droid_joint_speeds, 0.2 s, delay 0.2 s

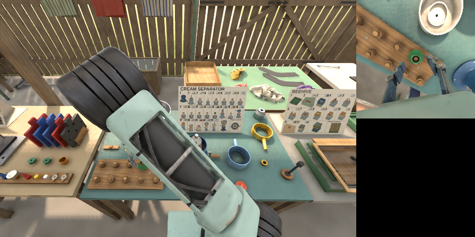R joints -61 44 -21 110 28 31 -27, 362 324 76, 0 0 -100, 75 -66 0, 70. Torso joints 421. Base. Camera 0 135 765, 69 0 -73, 0 -100 0

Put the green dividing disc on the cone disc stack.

[0.08, 0.17, 0.10, -0.06, 0.04, -0.12, -0.04, 0.49, 0.000, 0.000, 0.000, 0.00]
